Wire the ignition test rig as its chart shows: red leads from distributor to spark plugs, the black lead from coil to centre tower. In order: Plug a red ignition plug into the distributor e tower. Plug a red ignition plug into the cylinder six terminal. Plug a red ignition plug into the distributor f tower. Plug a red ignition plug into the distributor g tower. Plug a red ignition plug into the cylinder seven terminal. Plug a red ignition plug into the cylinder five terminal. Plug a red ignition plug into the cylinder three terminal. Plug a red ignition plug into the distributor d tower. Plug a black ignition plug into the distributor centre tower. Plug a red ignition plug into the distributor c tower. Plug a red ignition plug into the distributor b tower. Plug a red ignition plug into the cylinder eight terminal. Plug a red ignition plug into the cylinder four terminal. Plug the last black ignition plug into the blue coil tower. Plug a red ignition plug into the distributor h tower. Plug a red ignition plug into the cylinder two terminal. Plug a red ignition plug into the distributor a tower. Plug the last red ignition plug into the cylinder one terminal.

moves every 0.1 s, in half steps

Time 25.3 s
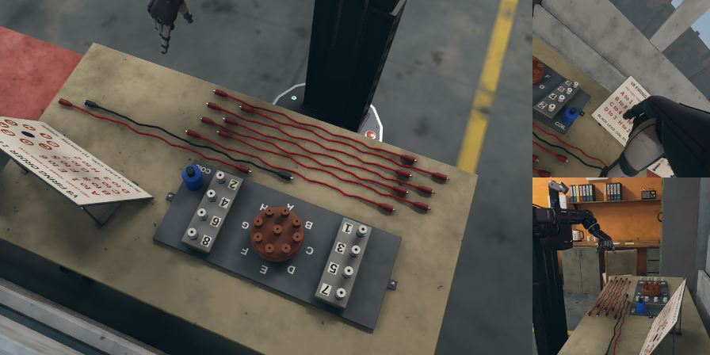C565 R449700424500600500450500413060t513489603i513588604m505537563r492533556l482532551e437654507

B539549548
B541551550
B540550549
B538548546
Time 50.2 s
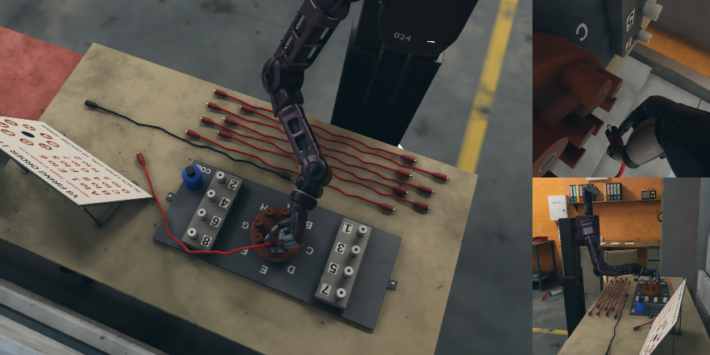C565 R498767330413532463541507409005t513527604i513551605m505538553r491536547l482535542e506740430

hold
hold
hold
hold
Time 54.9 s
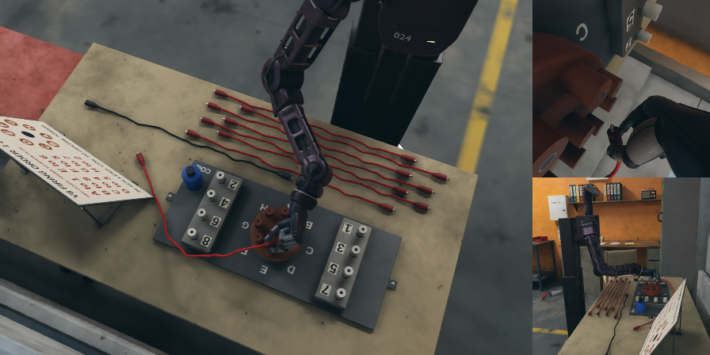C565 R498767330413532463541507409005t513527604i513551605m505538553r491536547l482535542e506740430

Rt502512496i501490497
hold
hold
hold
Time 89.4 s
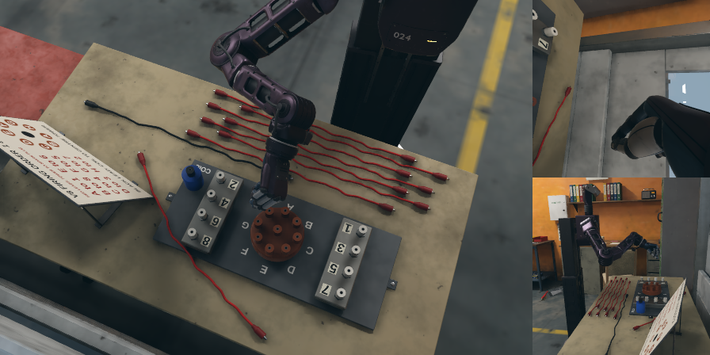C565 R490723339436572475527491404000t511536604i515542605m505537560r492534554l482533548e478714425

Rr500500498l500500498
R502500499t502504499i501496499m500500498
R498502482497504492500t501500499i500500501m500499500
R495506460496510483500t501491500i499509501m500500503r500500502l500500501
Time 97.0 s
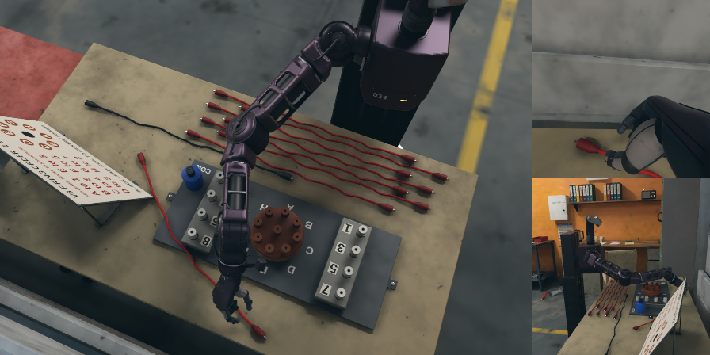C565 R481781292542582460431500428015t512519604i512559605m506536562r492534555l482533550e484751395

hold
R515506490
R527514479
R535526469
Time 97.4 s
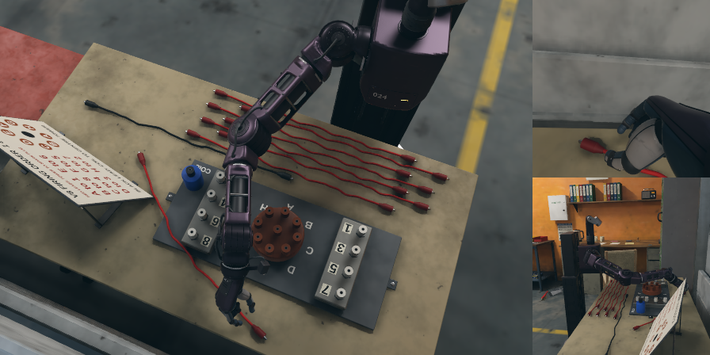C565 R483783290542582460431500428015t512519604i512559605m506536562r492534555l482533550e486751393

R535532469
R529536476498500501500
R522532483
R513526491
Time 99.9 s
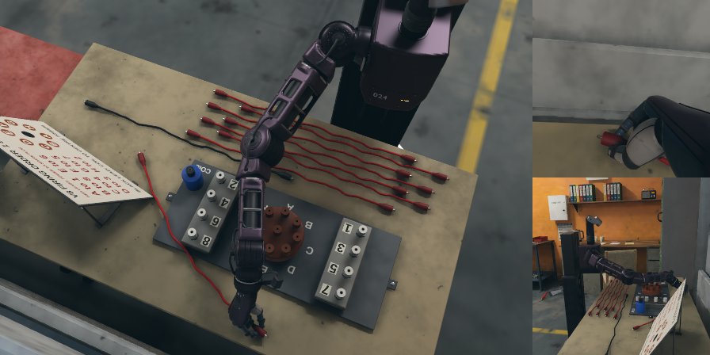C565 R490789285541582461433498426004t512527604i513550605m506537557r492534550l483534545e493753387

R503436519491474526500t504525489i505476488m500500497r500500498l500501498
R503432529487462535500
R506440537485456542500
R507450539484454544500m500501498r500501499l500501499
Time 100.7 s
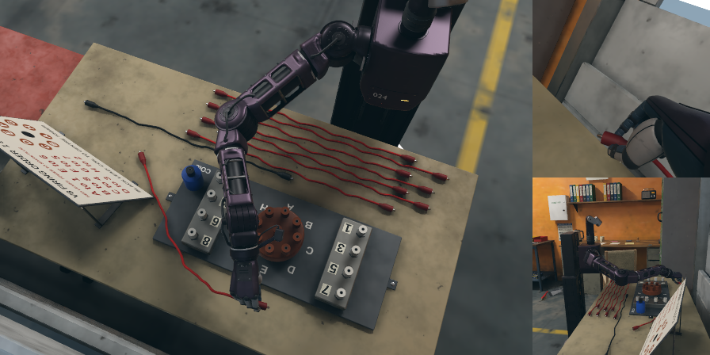C565 R490771297516590458494459409004t512527604i513550605m506538552r492535548l482535543e478748402

R508478530485460539500
R508482530483460540500
R510484529483460540500
R511484531483462540500
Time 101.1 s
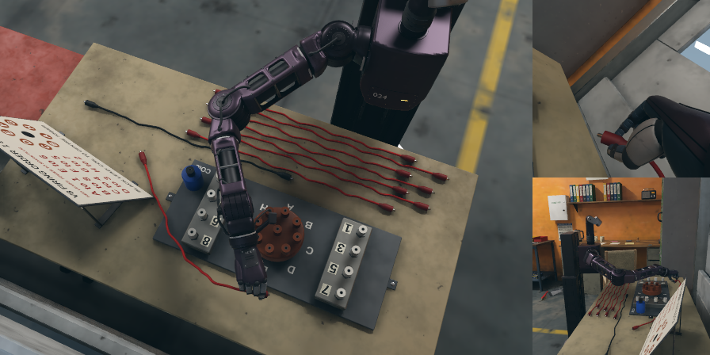C565 R491767303504587451531452418004t513527604i513550605m506538552r491535547l482535543e473745408

R509484532485462539500
R509486532485462539500
R509486532483460540500
R511488534483460540500
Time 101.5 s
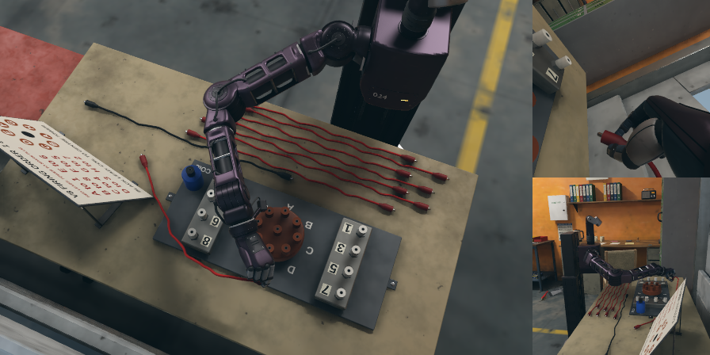C565 R492764309495580441563456436004t513527604i513550605m506538552r491535547l482535543e470744413

R511490534483462540500
R510488537481462539500
R512490540482460541500e489494527
R512490543480458542500
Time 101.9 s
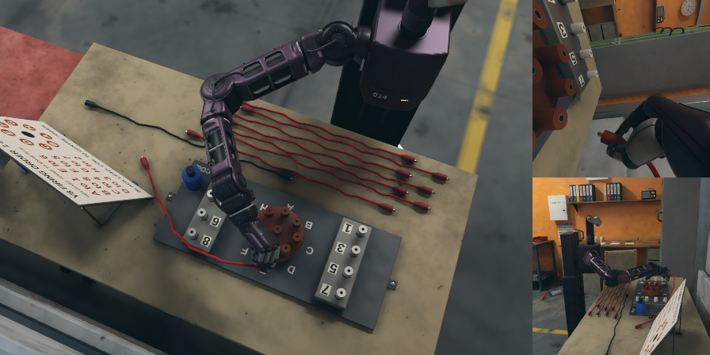C565 R494762316492570429588471462004t514527604i513550605m506538552r491535547l482535543e468744419

R513490549480458542500
R516488557482460541500
R516488559484464537500
R516488557485470532500
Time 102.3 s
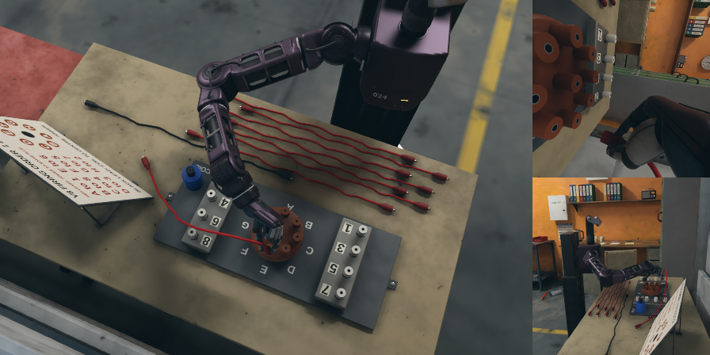C565 R496760327495557418599493489004t514527604i513550605m506538552r491535547l482535543e466743427

R512492543491480523500
hold
R503498505
hold
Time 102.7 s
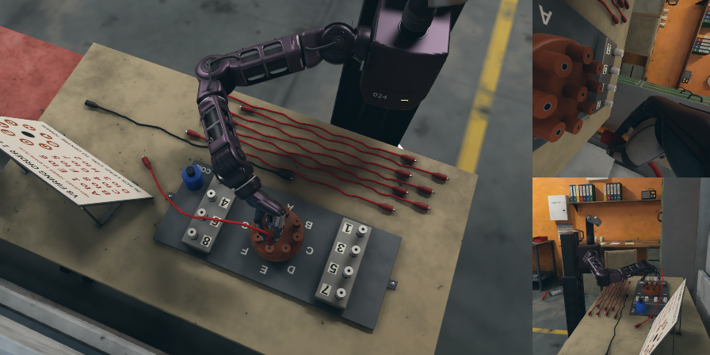C565 R498759331496555416600500496004t514527604i513550605m506538552r491535547l482535543e464741431

hold
hold
hold
R502498499
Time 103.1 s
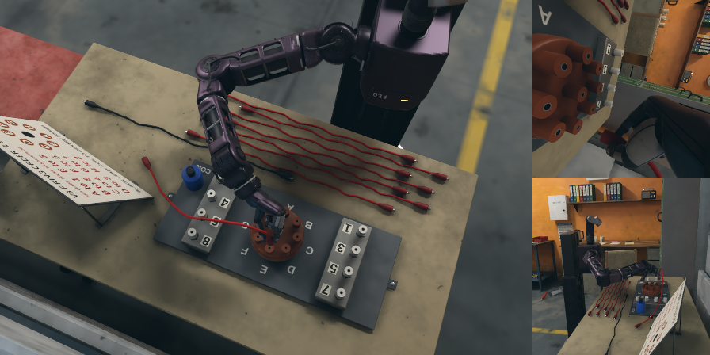C565 R497759331496555416600500496004t514527604i513550605m506538552r491535547l482535543e465741431

R501498497
hold
Rt501525490r500501500
hold
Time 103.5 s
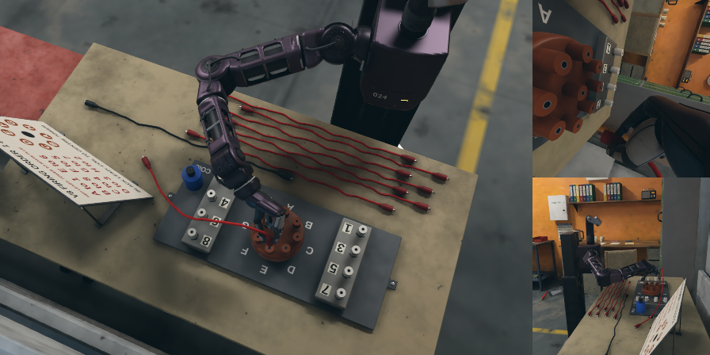C565 R497759330496555416600500495004t514527604i513550605m506538552r491536547l482535543e465741431

hold
R503500501
hold
hold
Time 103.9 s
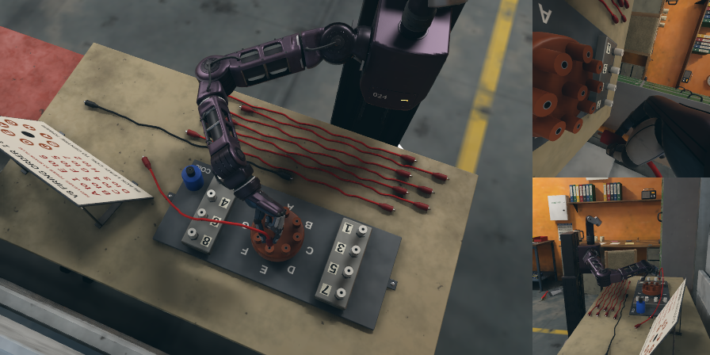C565 R497759330496555416600500495004t514527604i513550605m506538552r491536547l482535543e465741431

hold
Rt500525489
hold
hold
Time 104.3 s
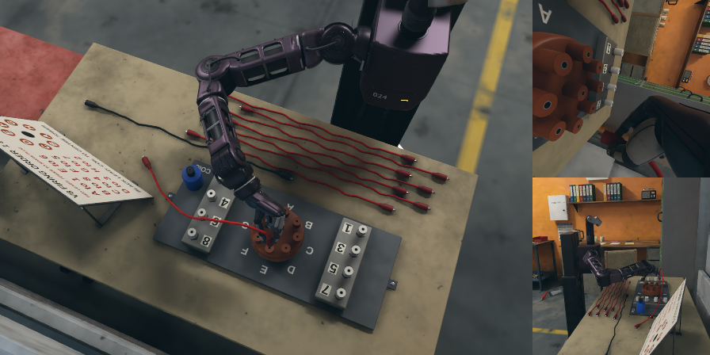C565 R497759330496555416600500495004t513527604i513550605m506538552r491536547l482535543e465741431

hold
hold
hold
hold
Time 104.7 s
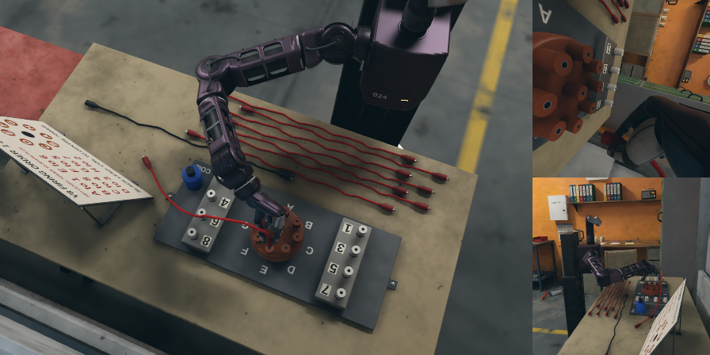C565 R497759330496555416600500495004t513527604i513550605m506538552r491536547l482535543e465741431

hold
hold
hold
hold
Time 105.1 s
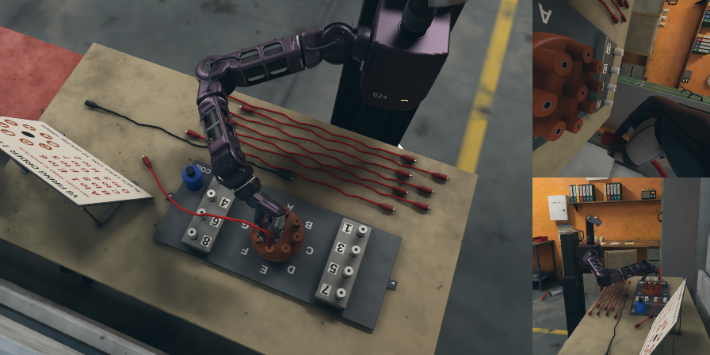C565 R497759330496555416600500495004t512527604i513550605m506538552r491536547l482535543e465741431

hold
hold
hold
hold
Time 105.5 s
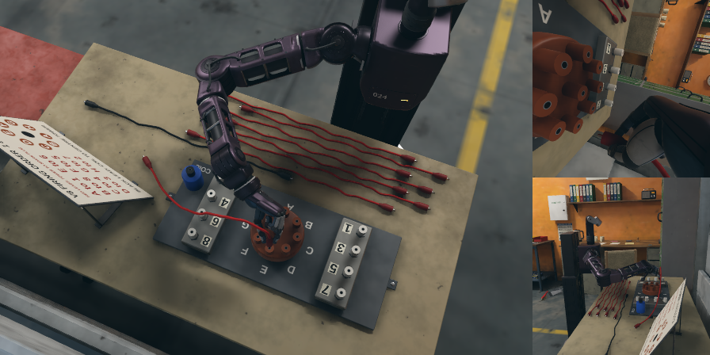C565 R497759330496555416600500495004t512527604i513550605m506538552r491536547l482535543e465741431

hold
hold
hold
hold
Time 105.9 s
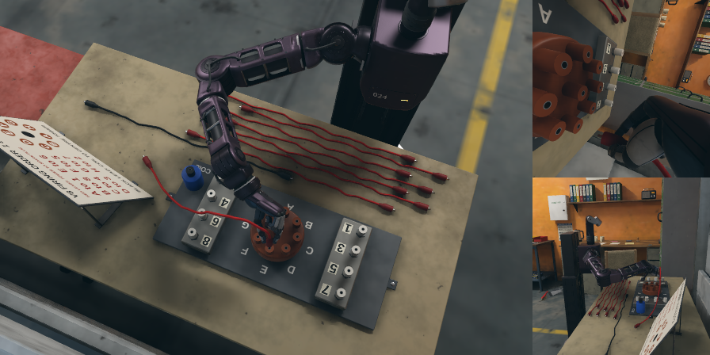C565 R497759330496555416600500495004t512527604i513550605m506538552r491536547l482535543e465741431

hold
hold
hold
hold
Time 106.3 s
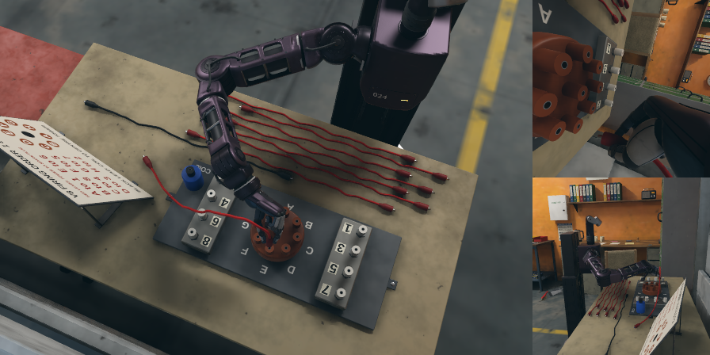C565 R497759330496555416600500495004t511527604i513550605m506538552r491536547l482535543e465741431

hold
hold
Rt504525489
hold
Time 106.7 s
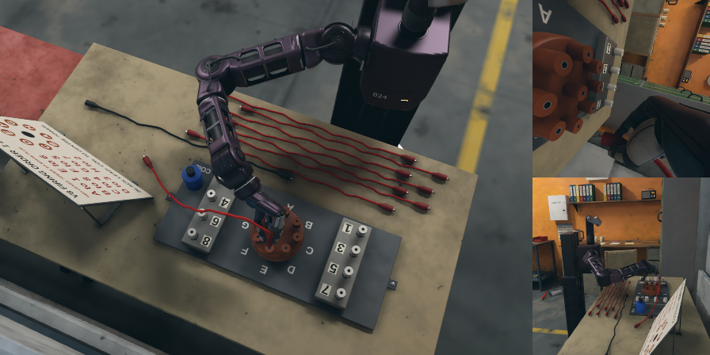C565 R497759330496555416600500495004t512527604i513550605m506538552r491536547l482535543e465741431

hold
hold
hold
hold
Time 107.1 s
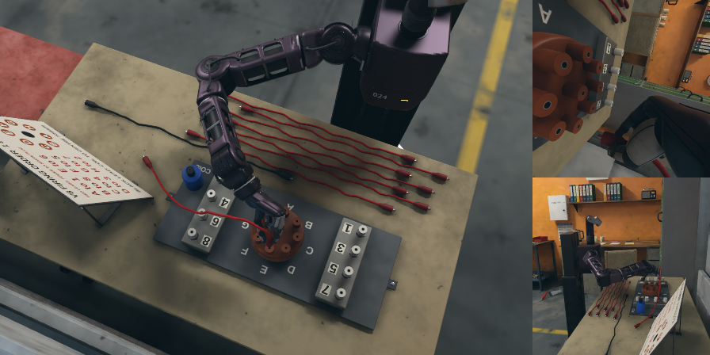C565 R497759330496555416600500495004t512527604i513550605m506538552r491536547l482535543e465741431

hold
hold
hold
hold
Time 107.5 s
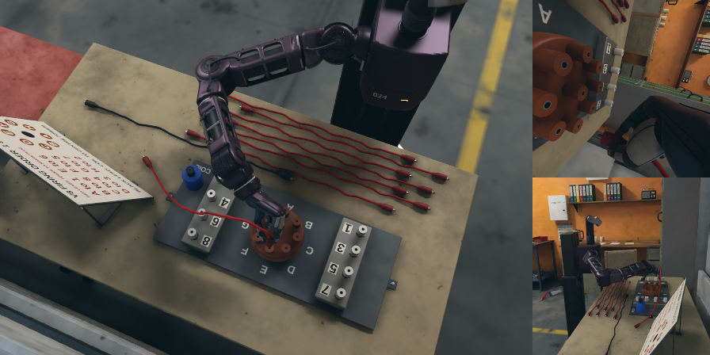C565 R497759330496555416600500495004t512527604i513550605m506538552r491536547l482535543e465741431

hold
hold
hold
hold
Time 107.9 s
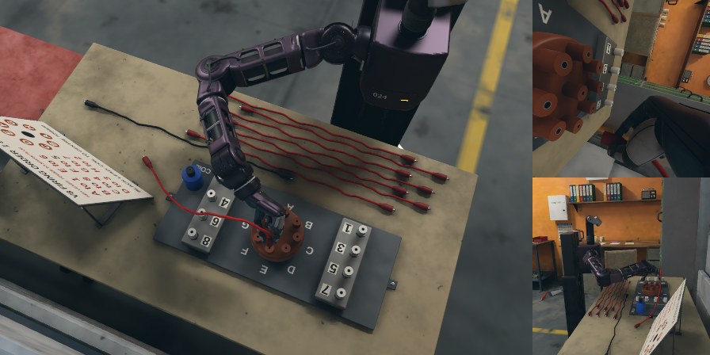C565 R497759330496555416600500495004t512527604i513550605m506538552r491536547l482535543e465741431

hold
hold
hold
hold
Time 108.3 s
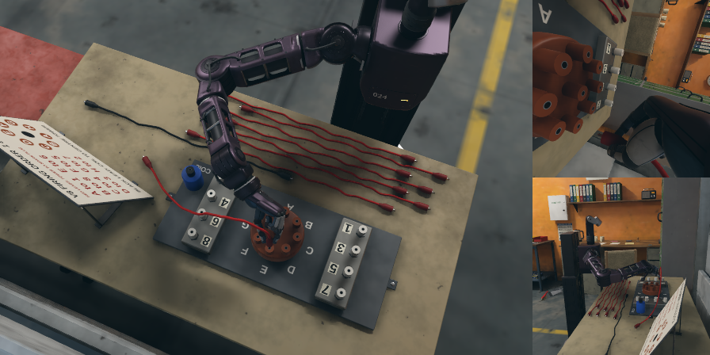C565 R497759330496555416600500495004t513527604i513550605m506538552r491536547l482535543e465741431

hold
hold
hold
hold
hold
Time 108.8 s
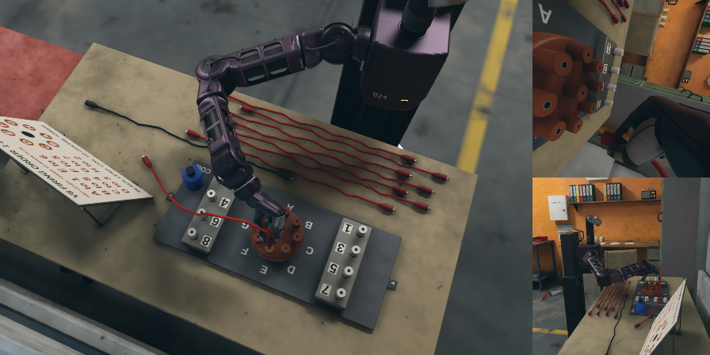C565 R497759330496555416600500495004t513527604i513550605m506538552r491536547l482535543e465741431

hold
hold
hold
hold
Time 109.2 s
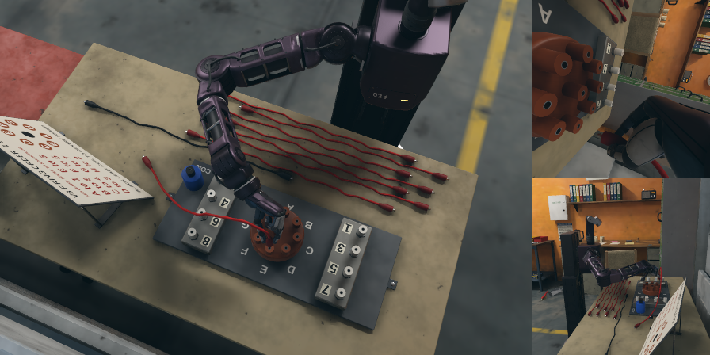C565 R497759330496555416600500495004t513527604i513550605m506538552r491536547l482535543e465741431

hold
hold
hold
hold
hold
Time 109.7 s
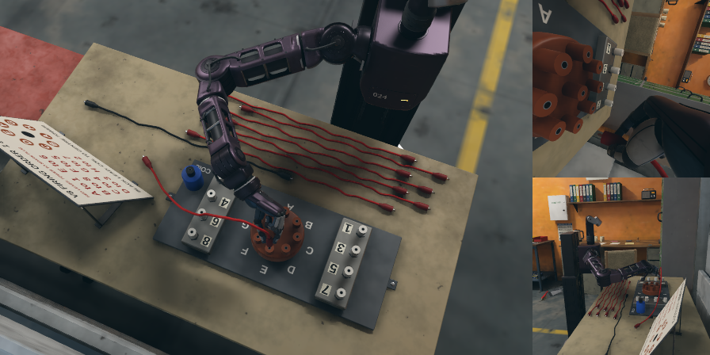C565 R497759330496555416600500495004t513527604i513550605m506538552r491536547l482535543e465741431

hold
hold
hold
hold
hold
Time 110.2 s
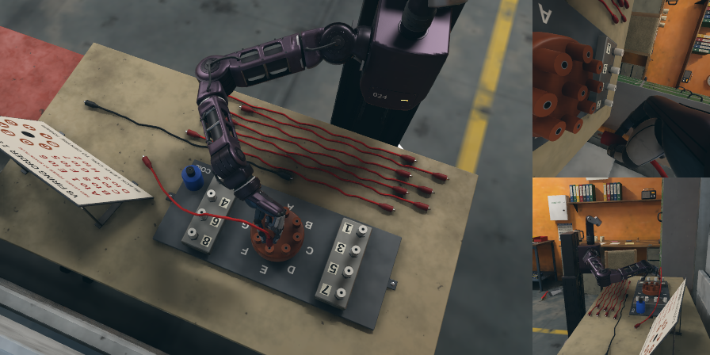C565 R497759330496555416600500495004t513527604i513550605m506538552r491536547l482535543e465741431

hold
hold
hold
hold
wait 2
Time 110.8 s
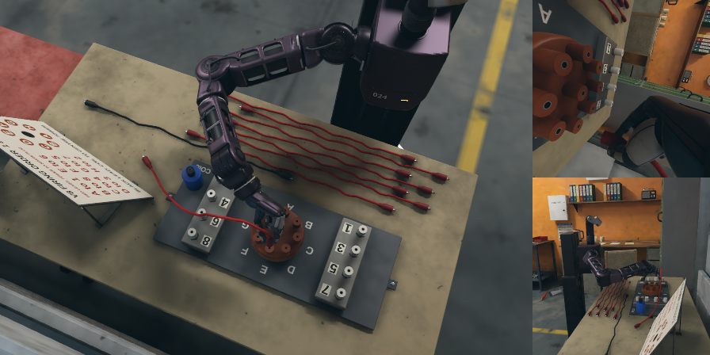C565 R497759330496555416600500495004t513527604i513550605m506538552r491536547l482535543e465741431

hold
hold
hold
hold
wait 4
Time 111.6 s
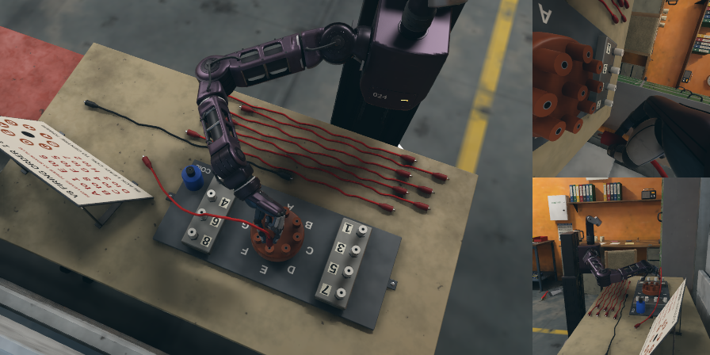C565 R497759330496555416600500495004t513527604i513550605m506538552r491536547l482535543e465741431

hold
hold
hold
hold
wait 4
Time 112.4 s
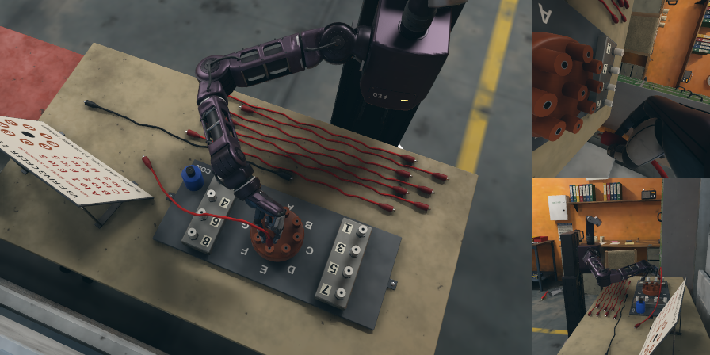C565 R497759330496555416600500495004t513527604i513550605m506538552r491536547l482535543e465741431

Rt504525489i505476489
hold
R503504501504500502500
R503512501509500503500
